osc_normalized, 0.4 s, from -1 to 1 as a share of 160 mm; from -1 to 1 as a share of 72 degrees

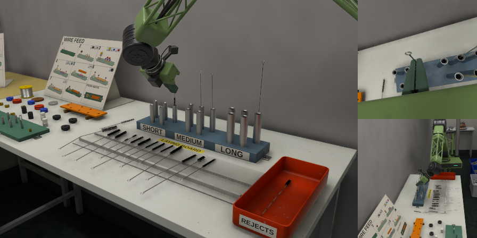R 928 -343 918, -11 -70 -71, -99 15 0, 0. Base. Camera 401 610 1206, 45 -83 -33, -88 -47 -1

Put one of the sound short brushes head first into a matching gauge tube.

[-0.001, -0.002, -0.146, 0.000, 0.000, 0.000, 0.71, 0.000, 0.000, 0.000]
